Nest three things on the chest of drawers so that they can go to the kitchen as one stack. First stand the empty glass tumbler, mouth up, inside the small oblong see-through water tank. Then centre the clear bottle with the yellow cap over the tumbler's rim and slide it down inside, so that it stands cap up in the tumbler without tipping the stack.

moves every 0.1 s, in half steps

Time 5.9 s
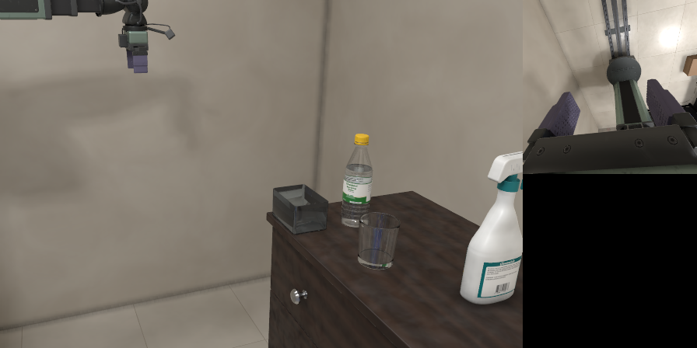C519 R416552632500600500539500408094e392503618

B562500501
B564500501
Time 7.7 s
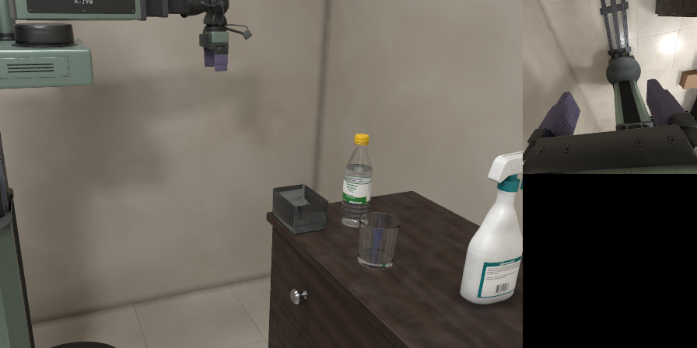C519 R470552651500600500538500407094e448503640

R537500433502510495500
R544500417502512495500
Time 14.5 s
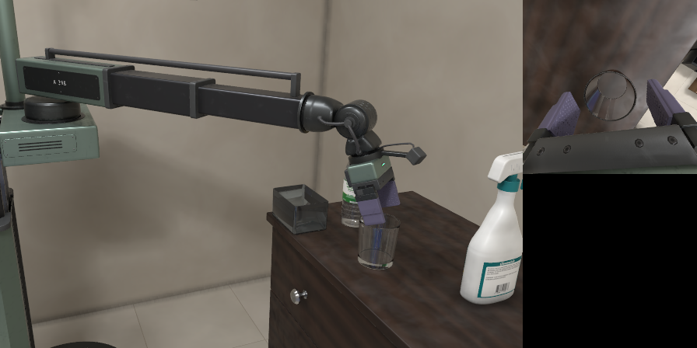C519 R566597476533593482451500413094e528552497

R500540500e500540500
R500528500e500528500
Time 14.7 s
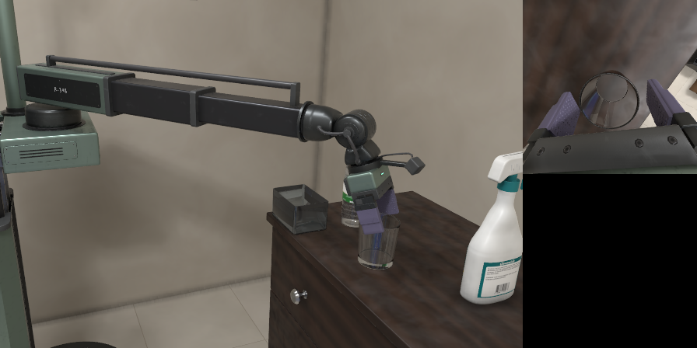C519 R566602476533593482451500413094e528557497

hold
hold
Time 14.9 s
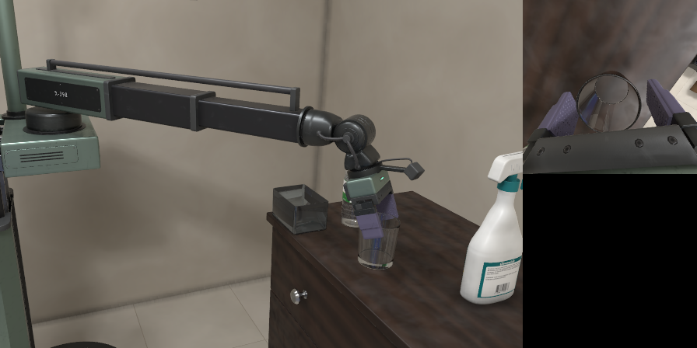C519 R566604476533593482451500413094e528558497

R503498501500500500460
R505500502500500500460
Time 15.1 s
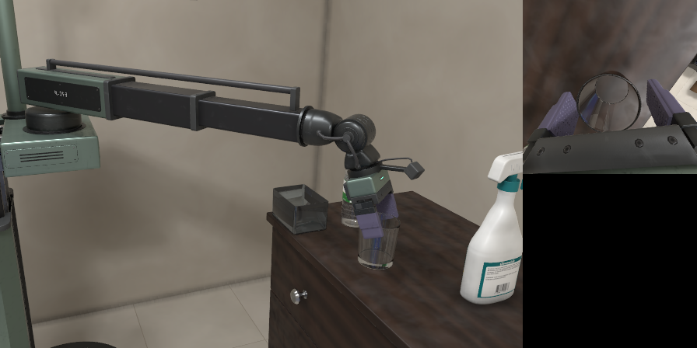C519 R566603476533593482451500413094e528558497

R503500503500500500460
hold
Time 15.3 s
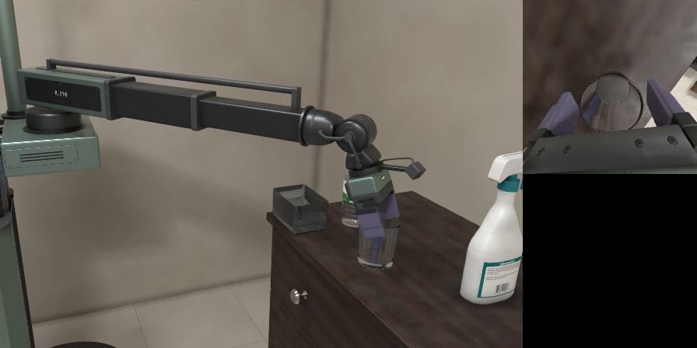C519 R566603476533593482451500413089e529558497

R500500500500500500460
R500500500500500500490
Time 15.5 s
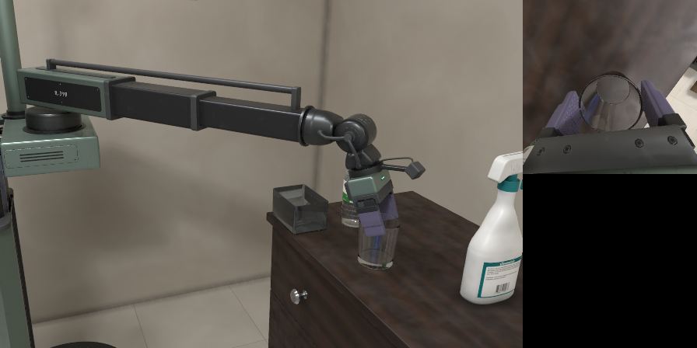C519 R566603476533593482451500413079e529558497

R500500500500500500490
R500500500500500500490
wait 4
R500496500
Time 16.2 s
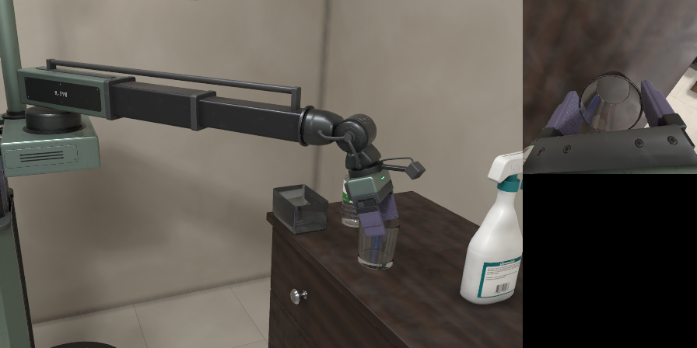C519 R566603476533593482451500413079e528558497

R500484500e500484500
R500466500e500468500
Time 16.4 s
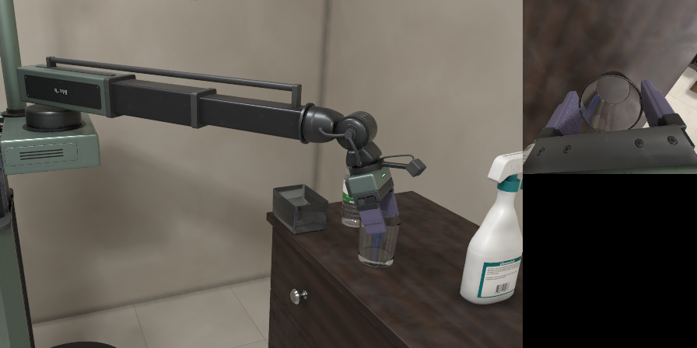C519 R566601476533593482451500413079e529557497

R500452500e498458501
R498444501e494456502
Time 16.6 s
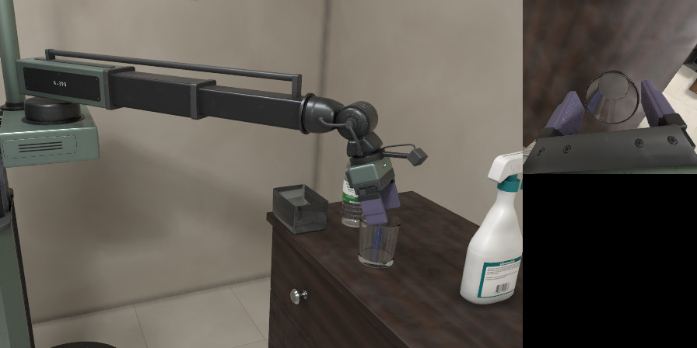C519 R566596476533593481451500413080e529552497

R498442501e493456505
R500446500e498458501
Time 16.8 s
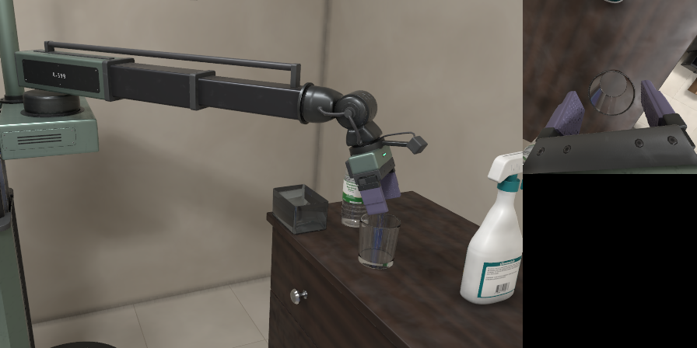C519 R566590476534592481451500413080e528547498

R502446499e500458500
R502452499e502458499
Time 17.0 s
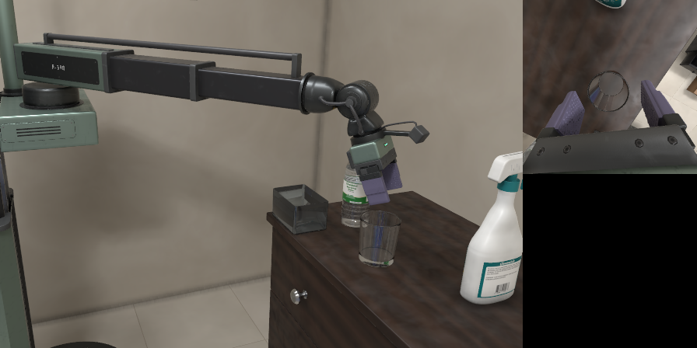C519 R566586476534592481451500413073e528542498

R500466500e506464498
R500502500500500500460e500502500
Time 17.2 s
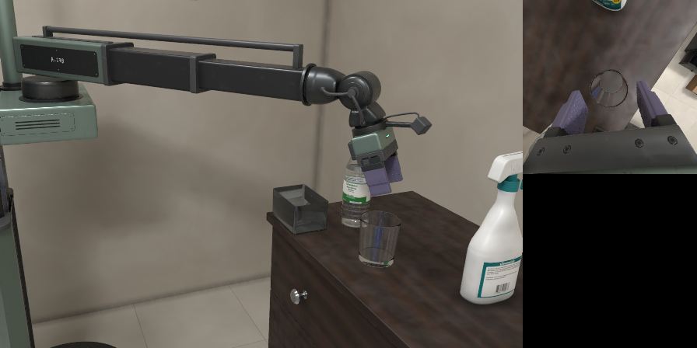C519 R566582476533593481451500413069e528537497

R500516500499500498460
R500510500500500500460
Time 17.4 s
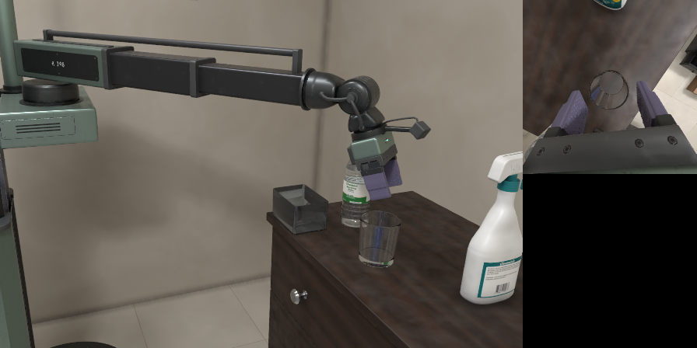C519 R566585476533592481451500413069e528540498

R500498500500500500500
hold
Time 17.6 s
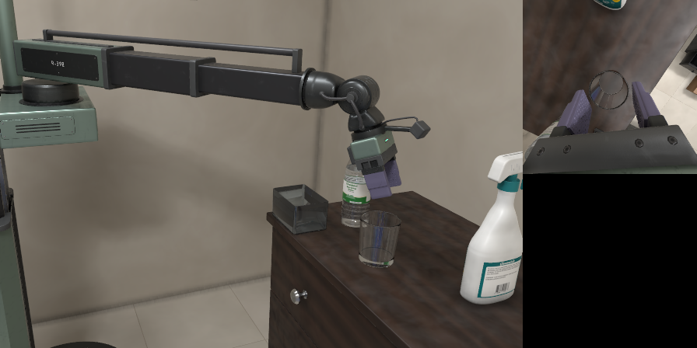C519 R566585476534592481451500413051e528540498

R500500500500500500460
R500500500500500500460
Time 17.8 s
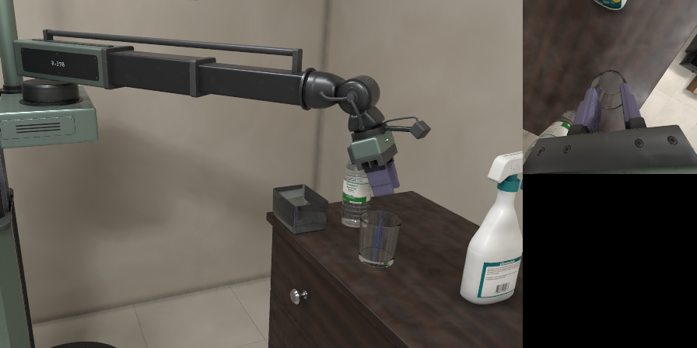C519 R566585476533592481451500413022e528540498

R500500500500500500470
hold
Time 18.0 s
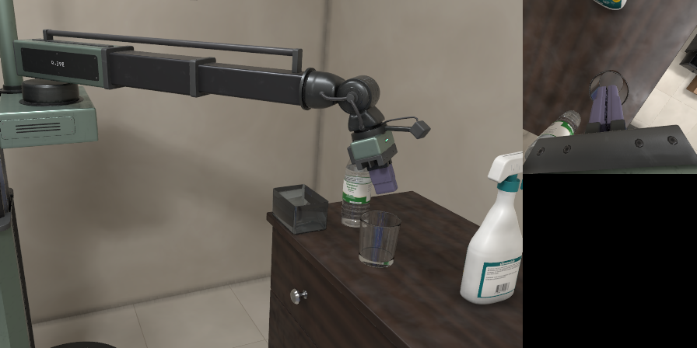C519 R566585476533592481451500413000e528540498

hold
R507500506500500500540
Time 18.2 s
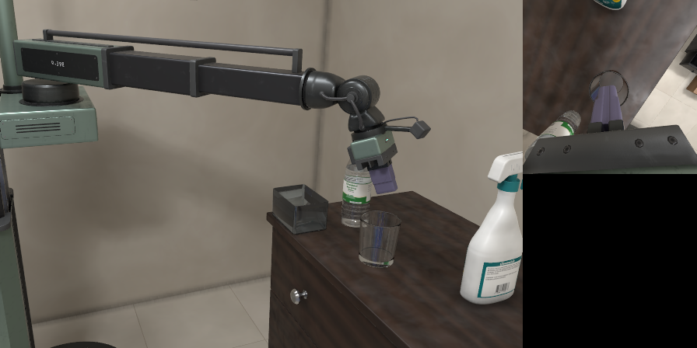C519 R566585476533592481451500413000e528540498

R511500511500500500540
R507500508500500500540
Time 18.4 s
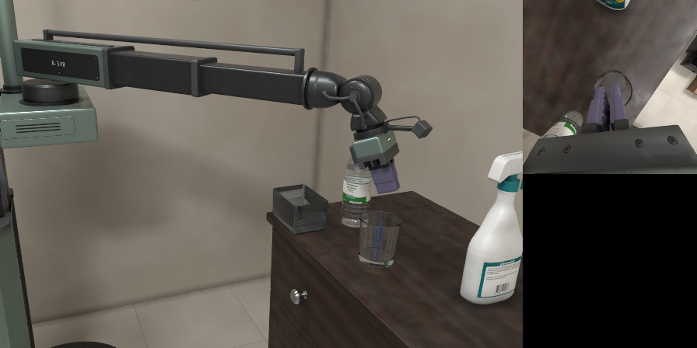C519 R568585478533592481451500413013e529540499

R501500504500500500540
R500500500500500500540
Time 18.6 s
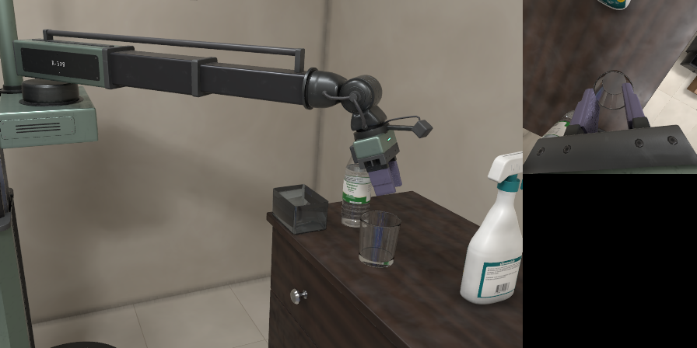C519 R568585478533592481451500413042e530540499

R500500500500500500540
R500500500500500500540
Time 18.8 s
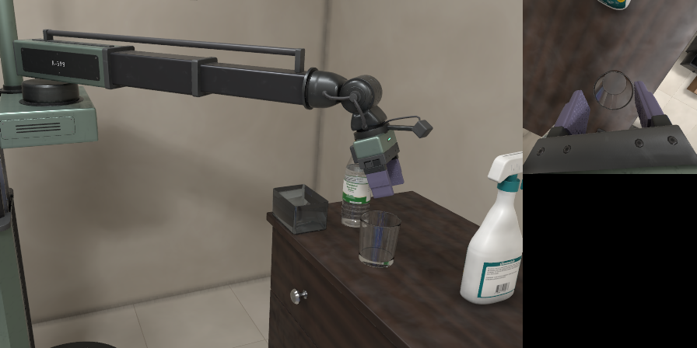C519 R568585478533592481451500413071e530540499

R500500500500500500530
hold
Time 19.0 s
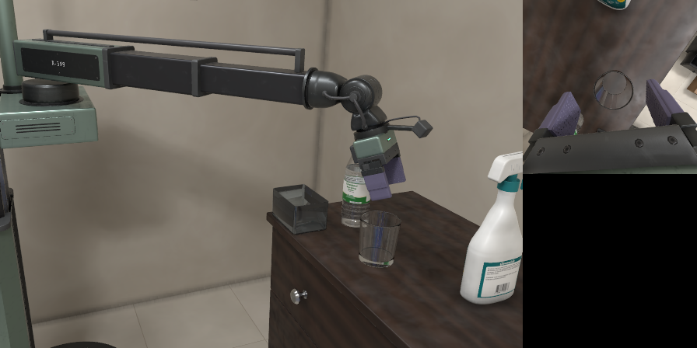C519 R568585478533592481451500413093e530540499

hold
R500508500e500510500
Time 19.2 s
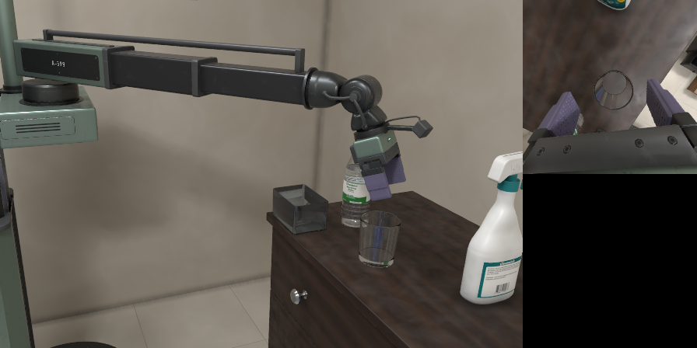C519 R568585478533592481451500413093e530540499

R500524500e500526500
R500540500e500538500
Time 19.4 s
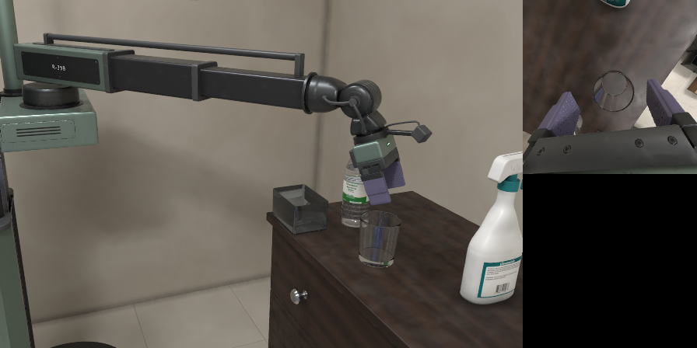C519 R568588478533592481451500413093e530542499

R500544500e500544500
R500536500e500536500
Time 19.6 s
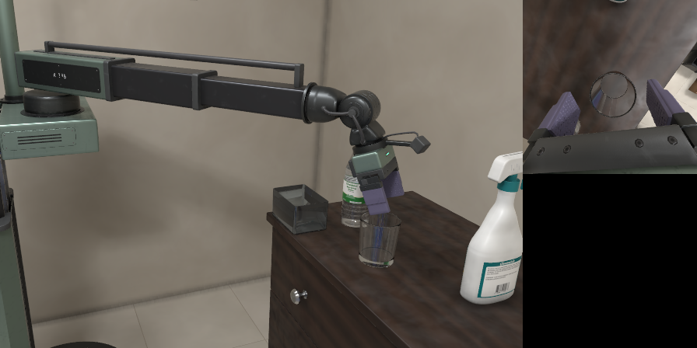C519 R568593478533592481451500413093e530547499

R500520500e500520500
hold
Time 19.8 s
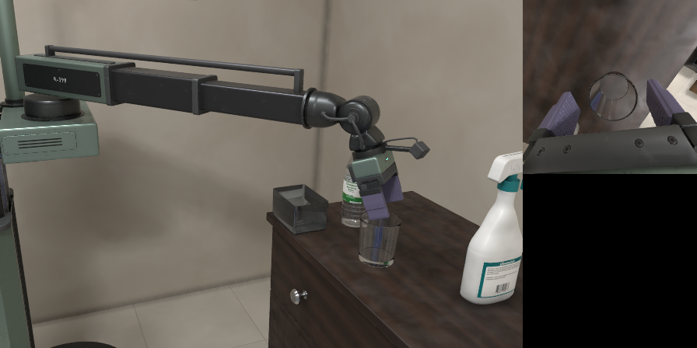C519 R568595478533592481451500413093e530550499

hold
hold
hold
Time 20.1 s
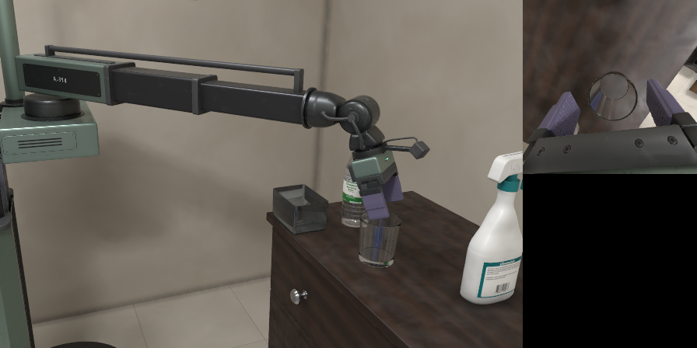C519 R568594478533592481451500413093e530549499

R500502500
R500512500e500512500
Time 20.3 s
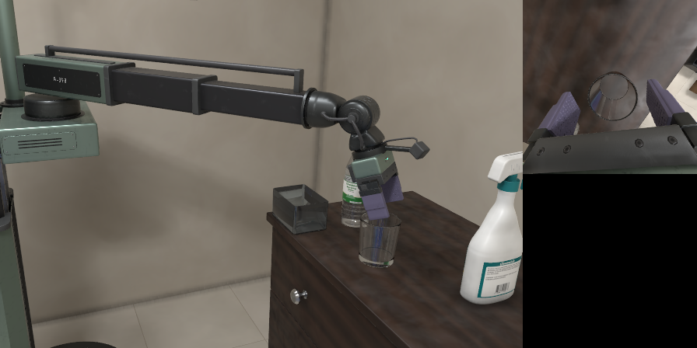C519 R568595478533592481451500413093e530550499

R500528500e500528500
R500538500e500538500
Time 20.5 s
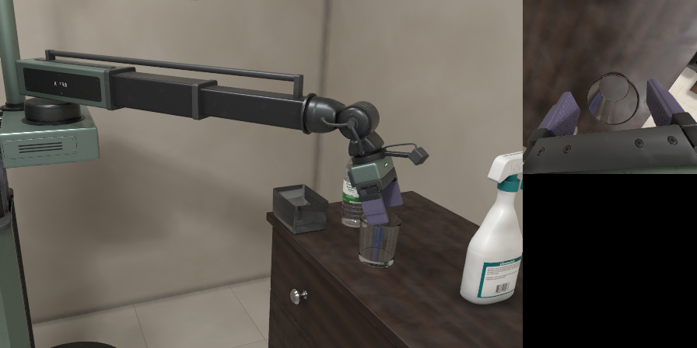C519 R568599478533592481451500413093e530552499

R500538500e500538500
R500528500e500530500
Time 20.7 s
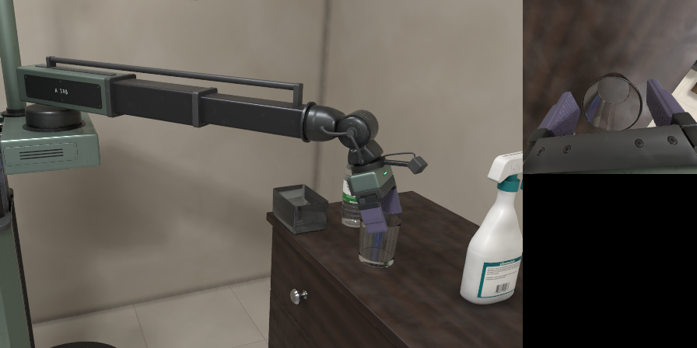C519 R568603478533592481451500413093e530557499

R500514500e500514500
hold
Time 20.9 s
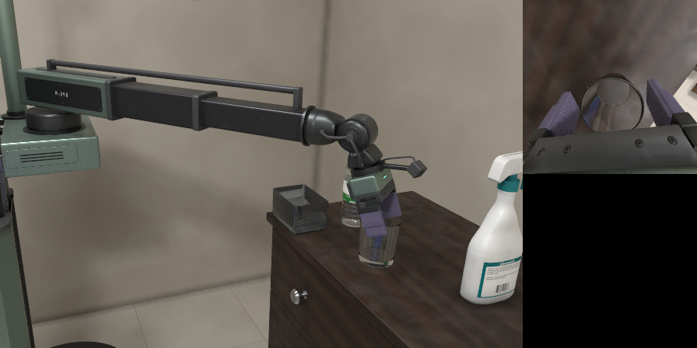C519 R568603478533592481451500413093e530559499

hold
R498498501500500500460
R496500501500500500460
